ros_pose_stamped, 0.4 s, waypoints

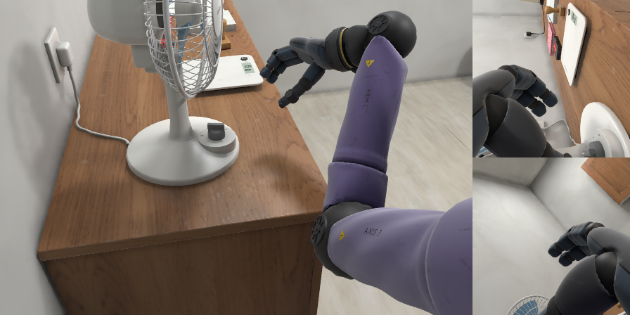R 424 70 392, 19 98 11, 90 -22 37, 83, tips 17 -11 104, 26 92 107, 7 92 107. L 641 297 129, 3 75 -66, -98 -12 -17, 60, tips 17 -2 106, 26 -78 106, 7 -78 106. Camera -12 462 475, 80 -11 -59, -16 -99 -4
right_pose: {position: {x: 0.4243, y: 0.0701, z: 0.3916}, orientation: {x: -0.424, y: -0.514, z: -0.656, w: 0.355}}
right_gripper: {position: 0.0826}
right_thumb: {thumb_x: 0.0167, thumb_y: -0.0108, thumb_z: 0.1042}
right_index: {index_x: 0.0263, index_y: 0.0917, index_z: 0.1066}
right_middle: {middle_x: 0.0072, middle_y: 0.0917, middle_z: 0.1066}
left_pose: {position: {x: 0.6412, y: 0.2969, z: 0.1286}, orientation: {x: -0.704, y: 0.579, z: 0.251, w: 0.327}}
left_gripper: {position: 0.0603}
left_thumb: {thumb_x: 0.0167, thumb_y: -0.0022, thumb_z: 0.1057}
left_index: {index_x: 0.0263, index_y: -0.0781, index_z: 0.1063}
left_middle: {middle_x: 0.0072, middle_y: -0.0781, middle_z: 0.1063}

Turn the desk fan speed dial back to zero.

finished: true
